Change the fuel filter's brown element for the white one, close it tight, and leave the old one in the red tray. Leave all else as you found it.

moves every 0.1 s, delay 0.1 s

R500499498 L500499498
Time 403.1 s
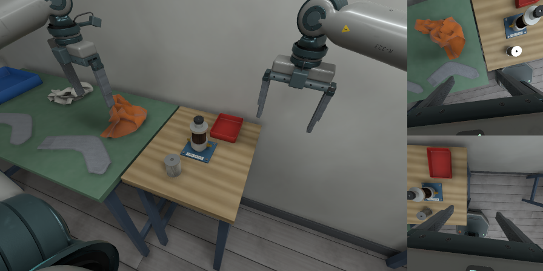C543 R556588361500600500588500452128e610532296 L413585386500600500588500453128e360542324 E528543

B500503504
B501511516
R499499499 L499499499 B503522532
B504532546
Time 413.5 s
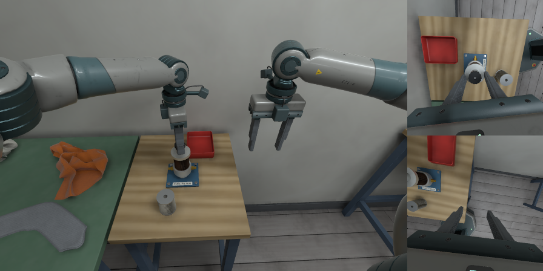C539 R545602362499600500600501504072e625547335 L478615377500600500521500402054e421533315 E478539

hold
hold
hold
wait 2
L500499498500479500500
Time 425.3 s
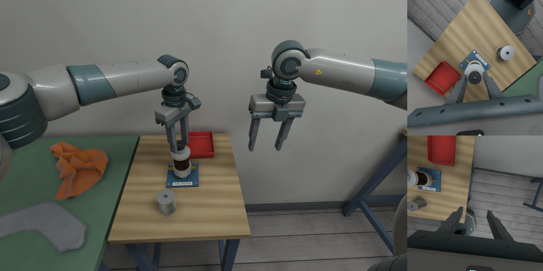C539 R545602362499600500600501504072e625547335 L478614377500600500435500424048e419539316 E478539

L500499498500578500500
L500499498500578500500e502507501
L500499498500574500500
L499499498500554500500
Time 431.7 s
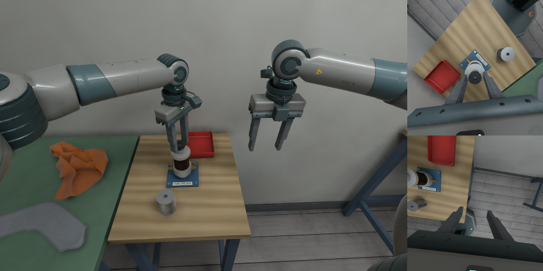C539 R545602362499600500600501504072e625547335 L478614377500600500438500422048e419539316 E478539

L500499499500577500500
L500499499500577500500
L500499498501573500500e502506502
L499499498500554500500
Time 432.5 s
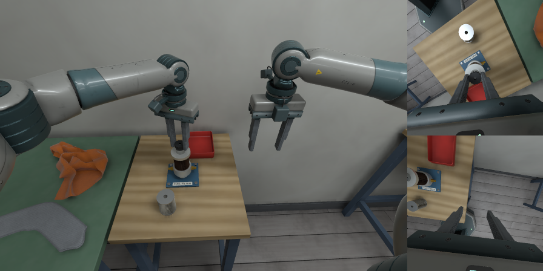C539 R545602362499600500600501504072e625547335 L478614377500600500406500533036e418542316 E478539

L499499499500428500500
L499499499500424500500
L499499499500423500500e503493499
L499499499501423500500
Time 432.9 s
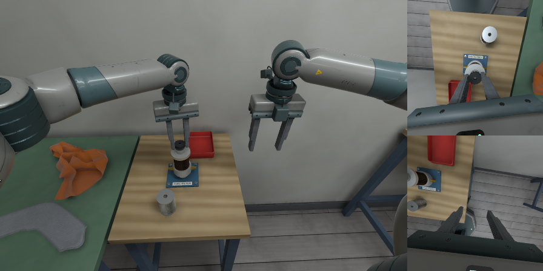C539 R545602363499600500600501504072e625547335 L478614377500600500406500465036e419540316 E478539

L499499499500423500500
L499499499500423500500e505494500
L499499499500423500500
L498499498500423500500
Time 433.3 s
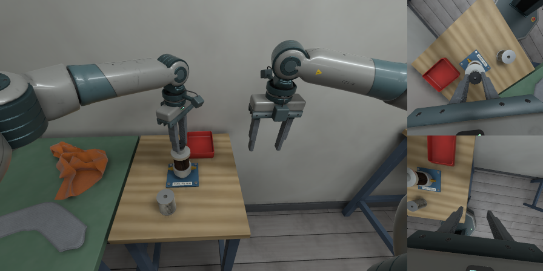C539 R545602363499600500600501504072e625547335 L478614377500600500462500408036e419538316 E478539

L498499498500423500500e505491500
L498499498500423500500
L498499498500423500500
L499499498500423500500e506493500
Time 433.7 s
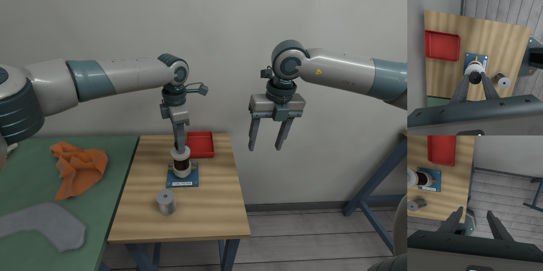C539 R545602362499600500600501504072e625547335 L478614377500600500542500409036e420535315 E478539

L499499498500423500500
L499499498500423500500e508490500
L499499498500423500500
L499499497500423500500
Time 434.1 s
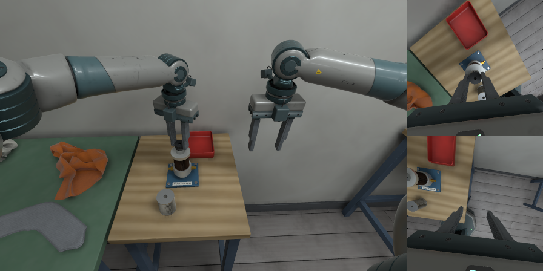C539 R545602362499600500600501504072e625547335 L478614378500600500595500469036e421532315 E478539

L499499497500423500500e508489499
L499499497500424500500
L499499497500424500500e511487499
L499499497500423500500
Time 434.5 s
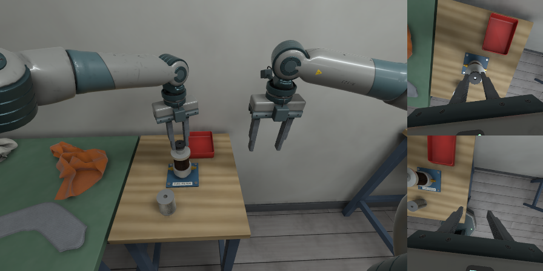C539 R545602362499600500600501504072e625547335 L478614377500600500582500558036e423527314 E478539

L499499498500423500500e513488499
L500499498500423500500
L500499498500423500500e513488498
L500499498500423500500
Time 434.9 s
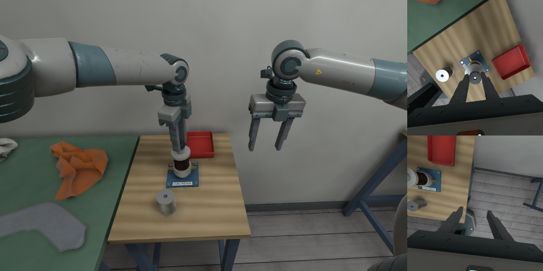C539 R545602362499600500600501504072e625547335 L478614377500600500523500597036e425523314 E478539

L500499498500427500500e515487498
L500499498500446500500
L500499498500468500500
hold
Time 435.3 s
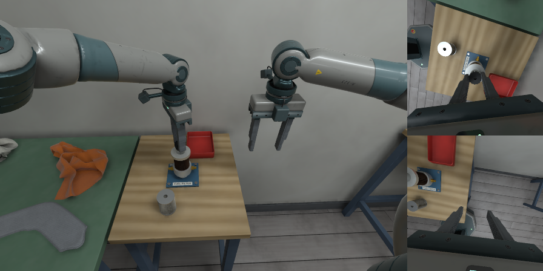C539 R545602363499600500600501504072e625547335 L478614377500600500445500584036e429519313 E478539

hold
hold
hold
L500499498500523500512
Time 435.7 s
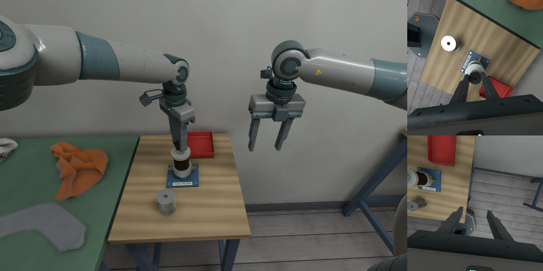C539 R545603362499600500600501504072e625547335 L478614377500600500439500579036e429518312 E478539

L500499498500546500500e494513503
L499499499500565500500
L499498499500573500500e491518504
L498499499500575500500
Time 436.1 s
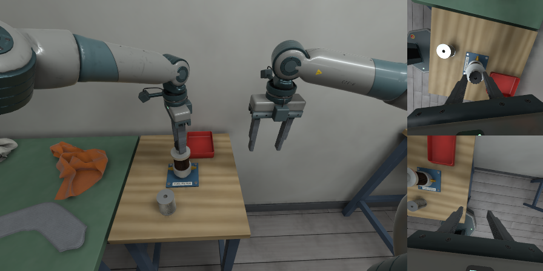C539 R545602362499600500600501504072e625547335 L478614377500600500471500596048e427520313 E478539

L499499499500576500500e493518504
L499499499500576500500
L499499499500577500500e496516504
L499499499500577500500
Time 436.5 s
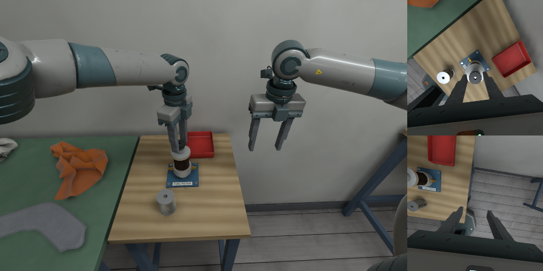C539 R545602362499600500600501504072e625547335 L478614377500600500558500581048e423526314 E478539

L499499498500577500500
L499499498500577500500e497515503
L500499498500577500500
L500499499500577500500
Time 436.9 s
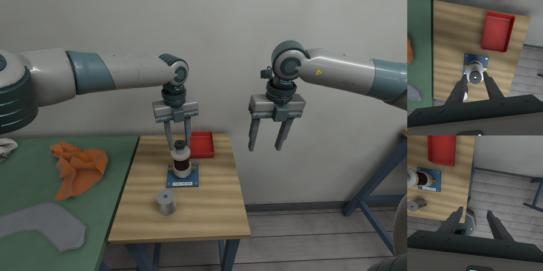C539 R545603362499600500600501504072e625547335 L478614377500600500597500523048e421530315 E478539

L500499499500576500500e500513502
L499499499500576500500
L499499498501577500500
L499499498501577500500e499511502
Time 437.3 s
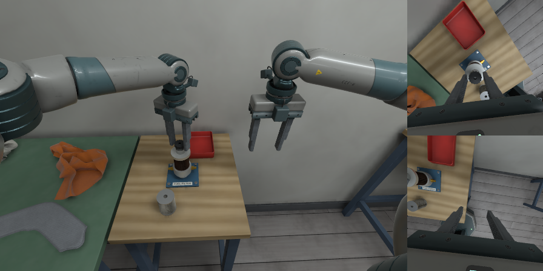C539 R545602362499600500600501504072e625547335 L478614377500600500583500444048e420533315 E478539

L499499498501577500500
L499499499500577500500
L500499499500577500500e503509502
L500499499500577500500
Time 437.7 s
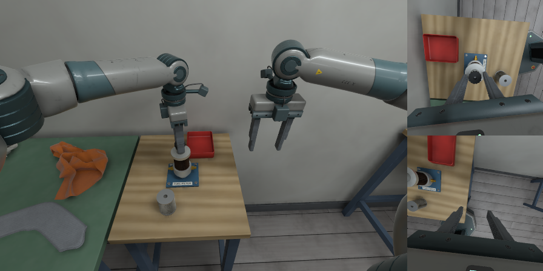C539 R545602362499600500600501504072e625547335 L478614377500600500515500401048e419537315 E478539

L500499498501577500500
L500499498501576500500e500509501
L499499498501576500500
L499499498500577500500e502507501
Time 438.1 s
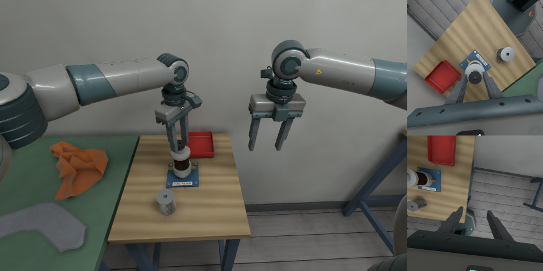C539 R545602362499600500600501504072e625547335 L478614377500600500437500422048e419539316 E478539

L499499499500577500500
L499499499500577500500
L500499499500573500500e502505500
L500499498501554500500
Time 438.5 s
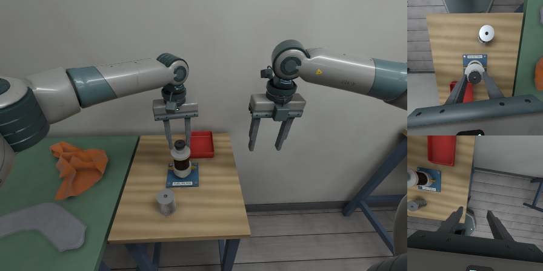C539 R545602362499600500600501504072e625547335 L478614377500600500400500493048e418541316 E478539

L499499499501528500478
L499499498500491500500
L499498499500459500500
L499498499500438500500e505497501
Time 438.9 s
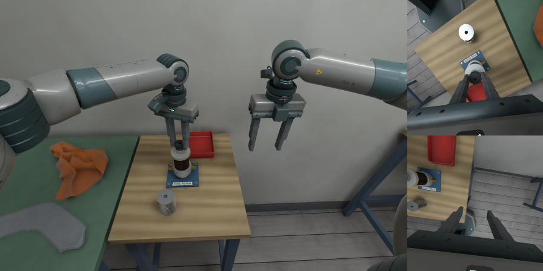C539 R545602362499600500600501504072e625547335 L478614377500600500406500533036e418541316 E478539

L499498499500428500500
L499498499500425500500
L499498499500424500500e504495500
L499498499500423500500
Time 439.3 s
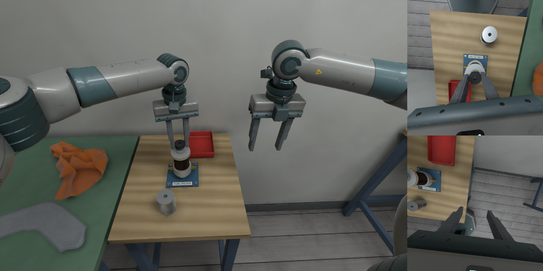C539 R545602362499600500600501504072e625547335 L478614377500600500406500465036e419540316 E478539

L499498499500423500500e505492500
L499498499500423500500
L499498498500423500500
L499498498500423500500e505492500
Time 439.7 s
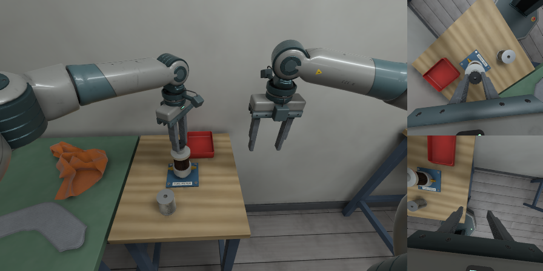C539 R545602362499600500600501504072e625547335 L478614377500600500471500404036e419538316 E478539

L499498498500423500500
L499498498500423500500
L499498498500423500500e506492500
L499498498500423500500
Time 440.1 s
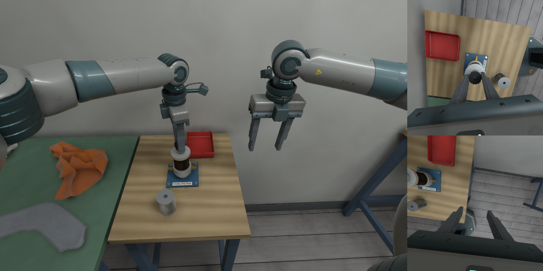C539 R545602362499600500600501504072e625547335 L478614377500600500542500409036e419535315 E478539

L499498498500423500500e508490500
L499498498500423500500
L499498498500423500500e508489499
L499498498500423500500
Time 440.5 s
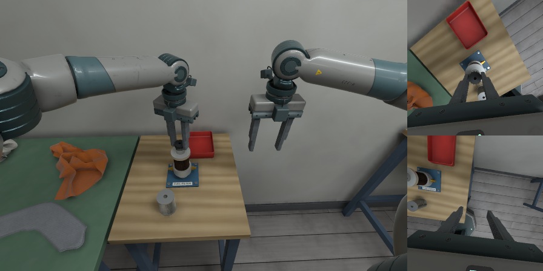C539 R545602362499600500600501504072e625547335 L478614377500600500595500469036e421532315 E478539

L499498498500423500500e509489499
L499498498500423500500
L499498498500423500500e510489499
L499498498500423500500
